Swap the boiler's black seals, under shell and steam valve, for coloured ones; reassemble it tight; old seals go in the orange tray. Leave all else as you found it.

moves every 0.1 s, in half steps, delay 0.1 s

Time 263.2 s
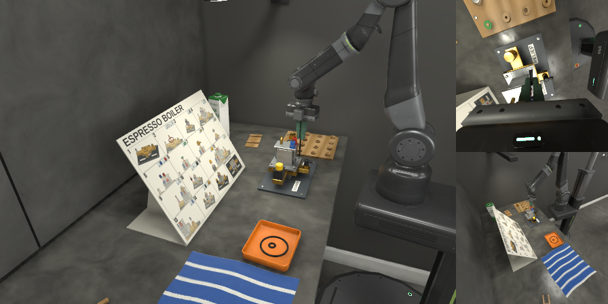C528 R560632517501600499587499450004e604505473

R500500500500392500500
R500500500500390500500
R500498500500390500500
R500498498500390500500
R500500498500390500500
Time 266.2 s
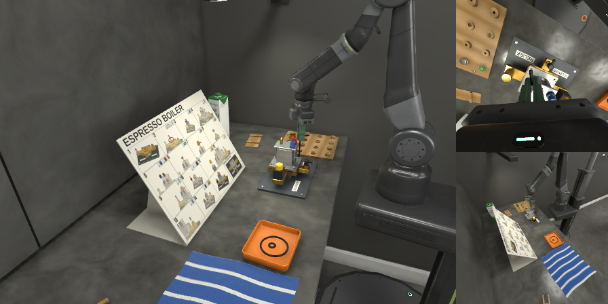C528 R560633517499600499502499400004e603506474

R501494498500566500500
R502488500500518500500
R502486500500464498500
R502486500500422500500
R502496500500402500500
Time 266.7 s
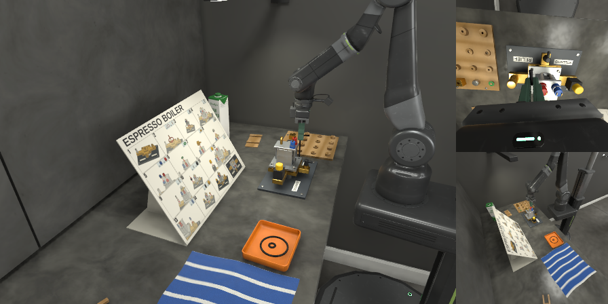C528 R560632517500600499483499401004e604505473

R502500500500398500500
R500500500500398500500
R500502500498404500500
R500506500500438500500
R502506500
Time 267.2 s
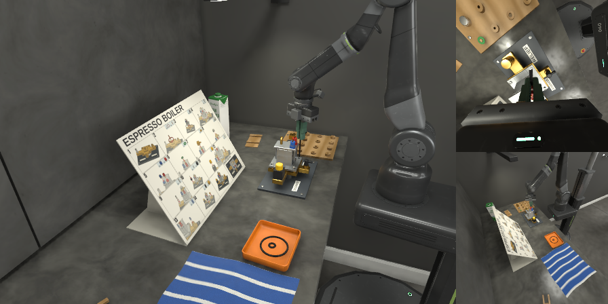C528 R560632517500600499566499425004e604505473

R502506500
R502506500
hold
R501502498500500498500
hold
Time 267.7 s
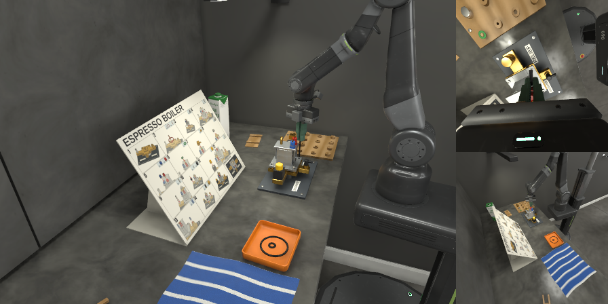C528 R560634517500600499569499427004e603506474

hold
R502502500498530500500
R502502500498560500500
R501502498500574500500
R501502498500572498500
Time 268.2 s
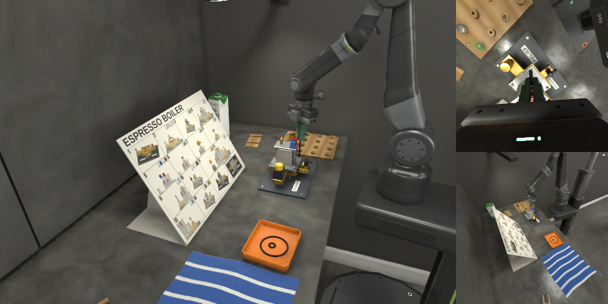C528 R560633517500600499547499412004e603506474

R501502498500548500500
hold
hold
hold
R502502500500480500500
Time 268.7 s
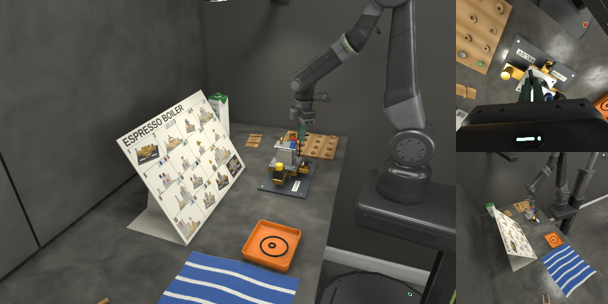C528 R560634517500600499522499402004e603506474

R500498500500460500500
R500488500500468500500
R502468500500480500500
R502428500500456500500
R500394498500420500500
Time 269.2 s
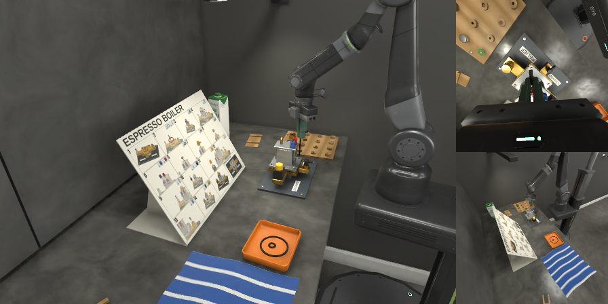C528 R560629517500600499546499411004e605505472

R497386495500402500500
R485400489500402500500
R454436472500402498500
R425472454500402498500
R409498445498400499500
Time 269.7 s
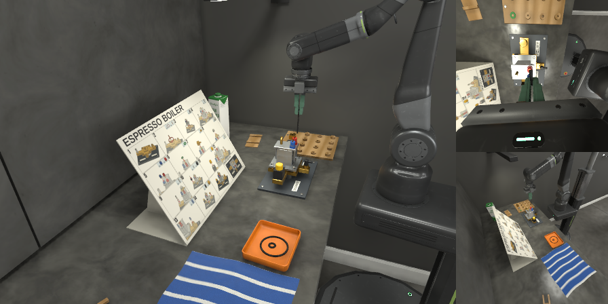C528 R554605513501600500598499479004e618502464

R413514446498400500500
R442550462499402502500
R471582480499406502500
R492596494500414502500
R500586498500426500500
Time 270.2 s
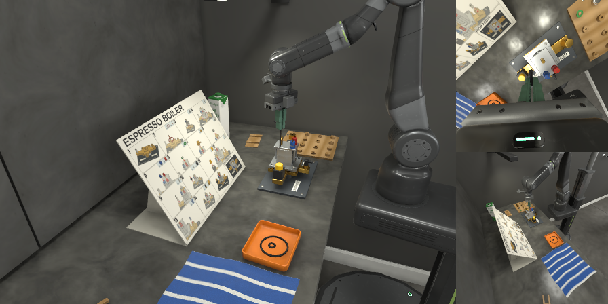C528 R538617504501600500578499563004e604505466

R502552500500454500500
hold
hold
hold
hold
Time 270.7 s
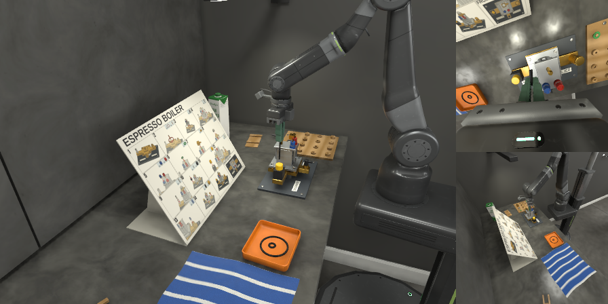C528 R538626504501600501558499582004e597507468

R502500500
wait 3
R497498503500460500500
R491500504500418500500
R487500505500396502500
R485500506500388502500
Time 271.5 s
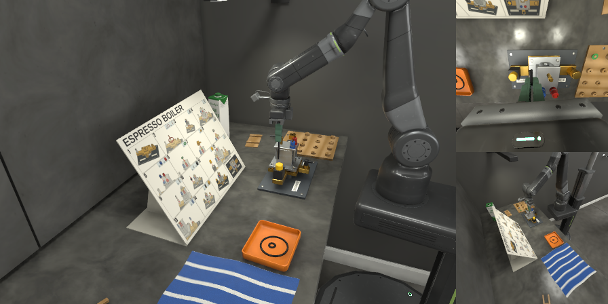C528 R537627504501600501523499597004e596507468

R487500507500384500500
R487502507500382500500
R489504505500382500500
R492506502500384502500
R496508501500384502500
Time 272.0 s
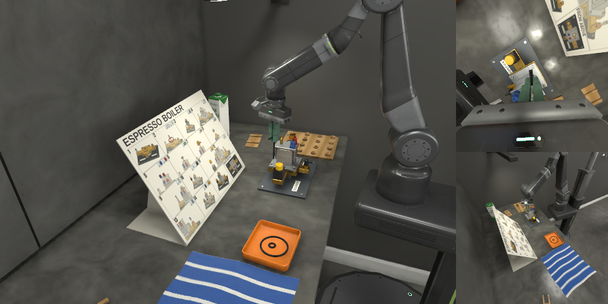C528 R533628506500600500426499567004e593508469

R500510500500388500500
R500514500500414500500
R500516500500444502500
R502514500500470502500
R504510499
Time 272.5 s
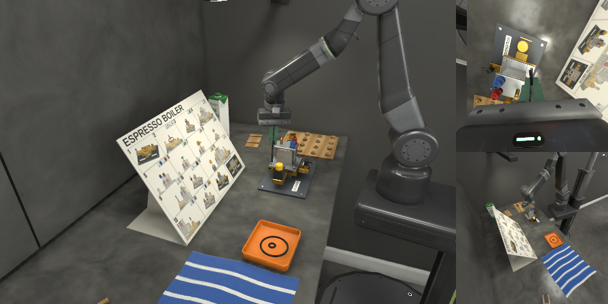C528 R532631506499600500400499496004e591509470

R502506500
R502506500
hold
hold
R500500500
R502494500500498500500
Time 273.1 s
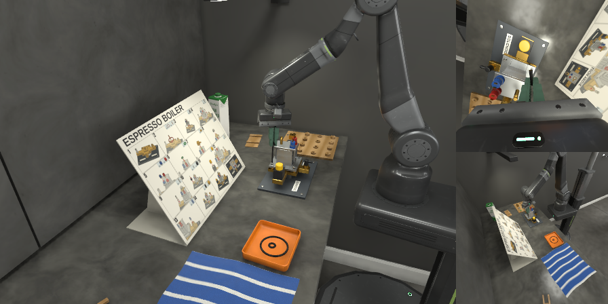C528 R532632506498600500400498494004e590509471

R502494500500482500500
R502496500500466500500
R502500500500474500500
R502504500500490500500
R502506500
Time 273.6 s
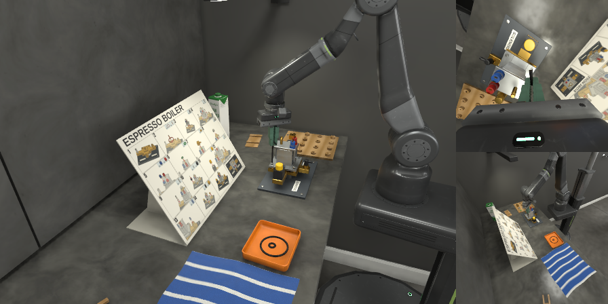C528 R532632506499600500403499477004e590509471

R502506500
hold
hold
hold
R500500500500548500500
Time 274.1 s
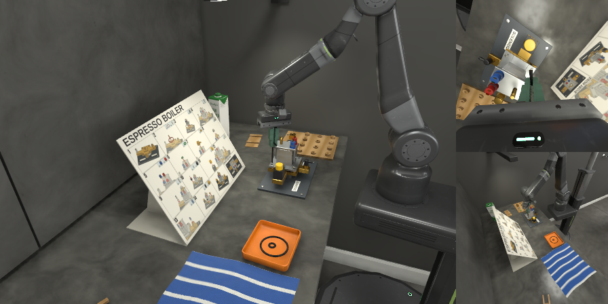C528 R532633506499600500403499477004e590510471

R500500500500594500500
R500500500500614500500
R500500500500614500500
R500500500500616500500
R500500502500616500500
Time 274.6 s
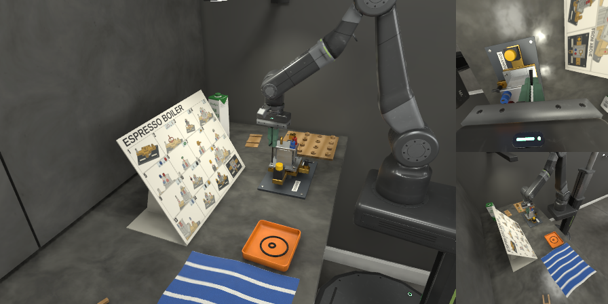C528 R532633506499600501419499559004e589510471

R502500501500616500500
R502500501500616500500
R502500501500614500500
R502500501500614500500
R502500501500616500500
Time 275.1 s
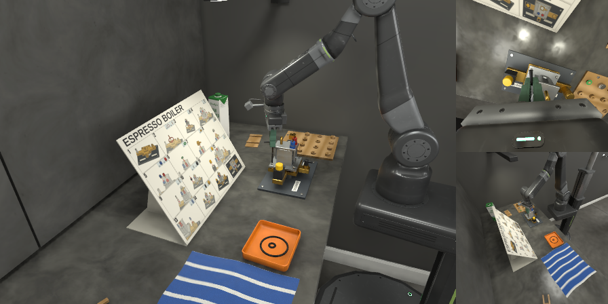C528 R532633506500600501512499599004e589510471

R502500501500616500500
R504500499500616500500
R504500499500616500500
R504500499500616498500
R502500500500614498500
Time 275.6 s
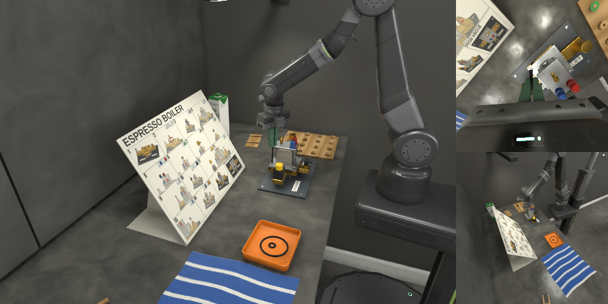C528 R532633507500600501593500538004e589510471

R504500499500614498500
R504500499500616500500
R504500499500616500500
R504500499500616500500
R504500499500616500500
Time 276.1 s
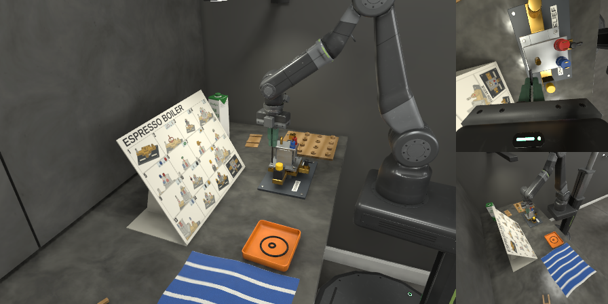C528 R532633507501600500578499438004e589510471

R504500499500616500500
R501500498500614500500
R501500498500606500500
R502494500500568500500
R502488500498518500500
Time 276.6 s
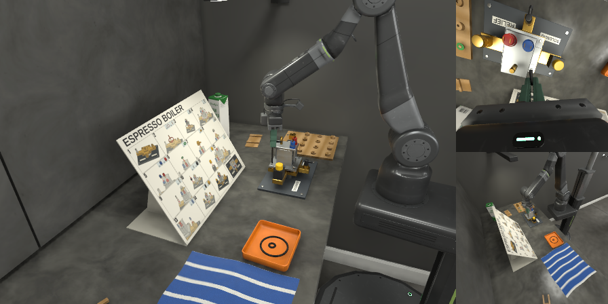C528 R533633506500600499490499401004e589510471

R502486500500456500500
R502492500500406500500
R500498500500384500500
R500500502500380500500
R500498502500380500500
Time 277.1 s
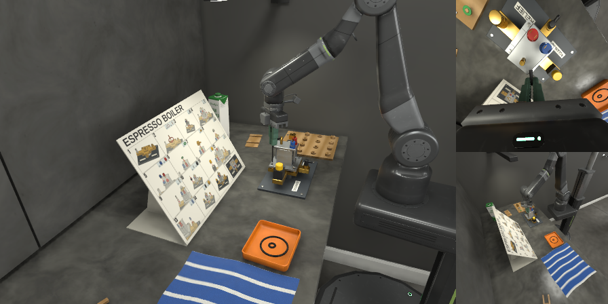C528 R533631506501600499550499414004e590510471

R500498500500380500500
R502500500500380500500
R502500500500380500500
R500498500500380500500
R500498500500380500500
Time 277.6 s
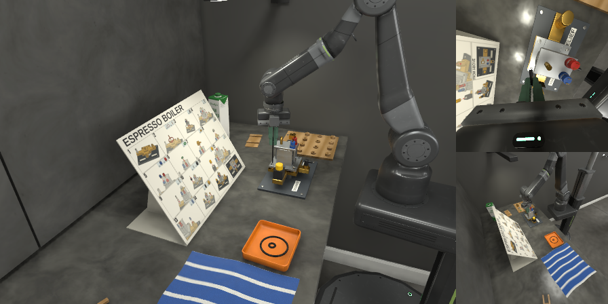C528 R532631507501600500600499506004e589510471

R500498500500380500500
R501498498500380500500
R501498498500380500500
R502500500500378500500
R502500500500378500500
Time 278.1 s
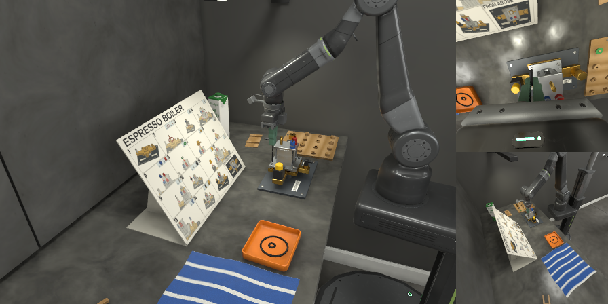C528 R532631506500600501539499592004e590510470

R501500498500380500500
R501498498500380500500
R502498500500380500500
R504498499500380500500
R504498499500380500500
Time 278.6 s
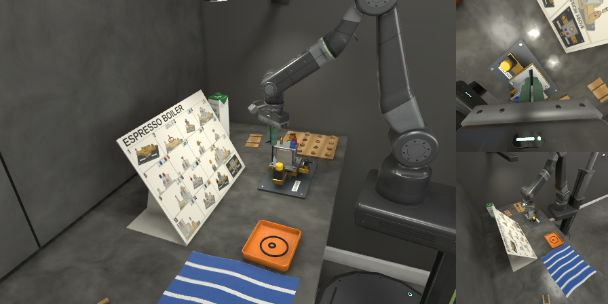C528 R532631506499600501435499576004e590509470

R502498500500380502500
R502500500500380502500
R504500499500380500500
R504502499500386500500
R502504500500428500500
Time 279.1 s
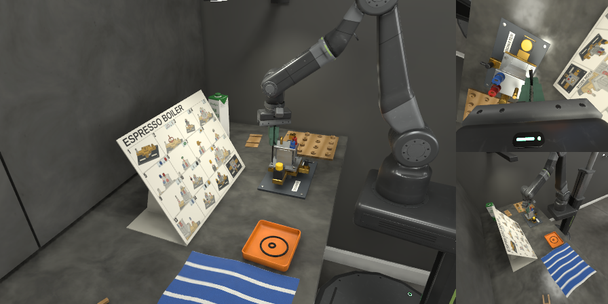C528 R532631506499600500403499476004e590509471

R502506500500474500500
R502506500
R502506500
R502502500500500500500
hold
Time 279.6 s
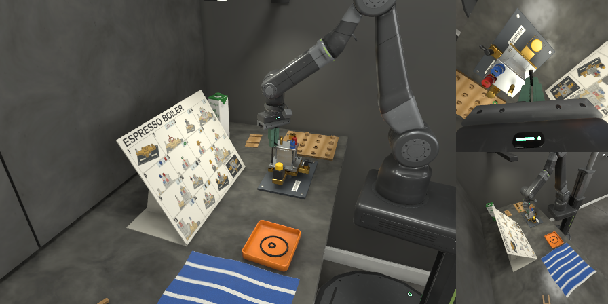C528 R533633506499600499410499456004e589510471

R502500500
hold
R502500500500508500500
R500500500500548500500
R500500500500594500500
R500500500500616500500
R500500500500620500500
R500500500500620500500
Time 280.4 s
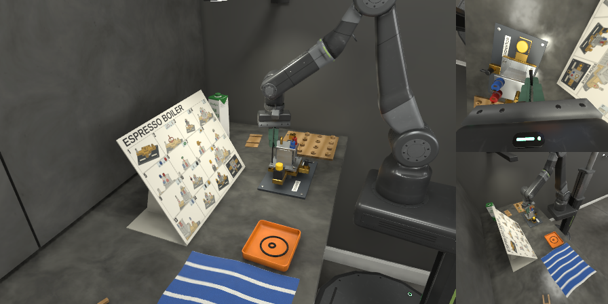C528 R532633506499600500401499512004e589510471

R500500500500620500500
R502500500500620500500
R502500501500620500500
R502500501500620500500
R502500501500622500500
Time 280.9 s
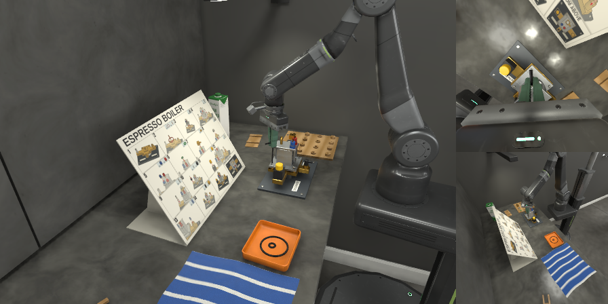C528 R532633506499600501466499594004e589510471

R502500501500622500500
R502500501500620500500
R502500501500620498500
R502500500500620498500
R504500499500620500500
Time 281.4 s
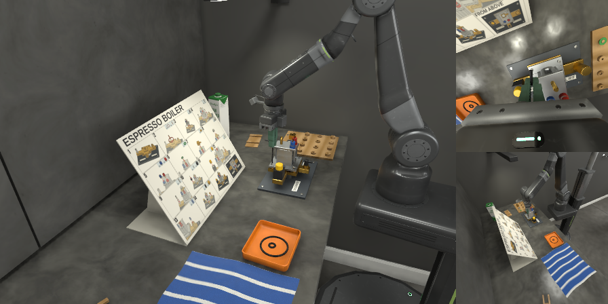C528 R532633507500600500569500572004e589510471

R504500499500620500500
R504500499500620500500
R504500499500622498500
R504500499500622500500
R504500499500620500500
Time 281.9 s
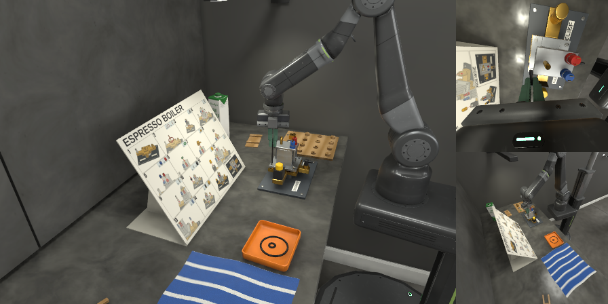C528 R532633507501600500596499471004e588510471

R504500499500620500500
R502500500500620500500
R501500498500620500500
R501500498500612500500
R501494498500572500500
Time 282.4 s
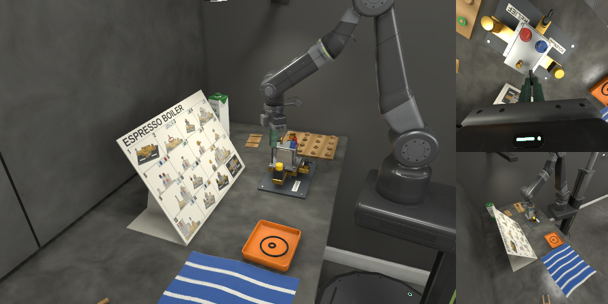C528 R533633506500600499516499401004e589510471

R502488500498520500500
R502486500498456500500
R502492500500406500500
R500498502500382500500
R500500502500380500500
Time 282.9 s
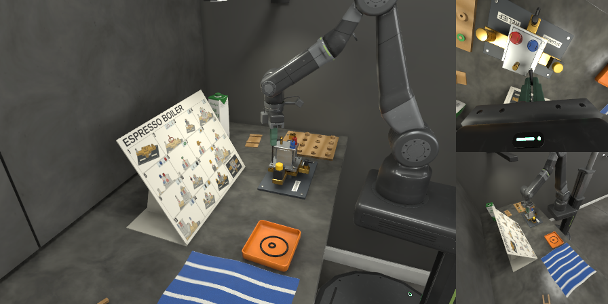C528 R533631506500600499519499402004e590510471

R500500502500380500500
R502498500500380500500
R502498500500380500500
R502498500500380500500
R500498500500380500500
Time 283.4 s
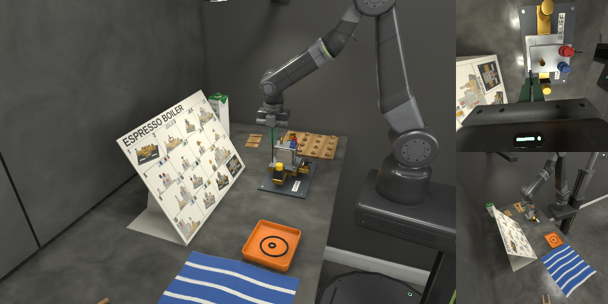C528 R533631507501600500596499473004e589510471

R500498498500380500500
R500500498500380500500
R502500500500380500500
R502500500500378500500
R502498500500378500500
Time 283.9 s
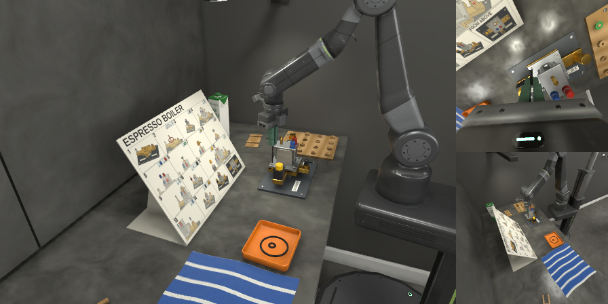C528 R532632507501600501567499574004e589510471

R501498498500380500500
R501498498500380500500
R501498498500380500500
R502498500500380500500
R502500500500380500500
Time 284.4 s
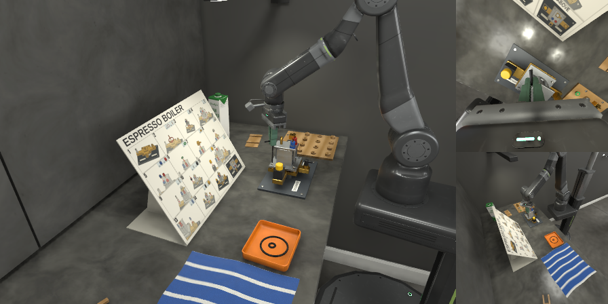C528 R532631506500600501463499593004e590509470

R502500500500380500500
R504498499500380500500
R504498499500378502500
R504500499500378502500
R502502500500388500500
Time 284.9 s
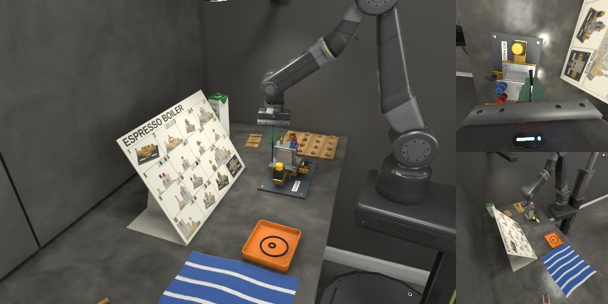C528 R532631506499600500400499509004e590509471

R502504500500430500500
R502506500500474500500
R502506500
R502506500
R502502500500500500500
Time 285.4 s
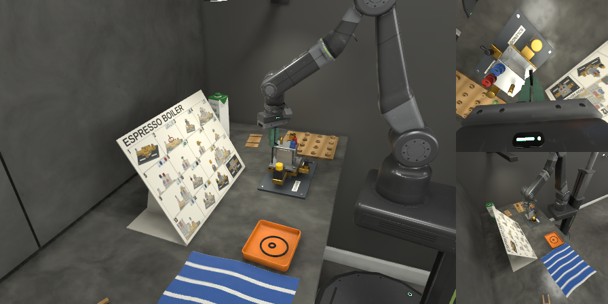C528 R532633506499600499410499456004e589510471

R502500500
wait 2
R502500500500548500500
R500500500500598500500
R500500500500618500500
R500500500500620500500
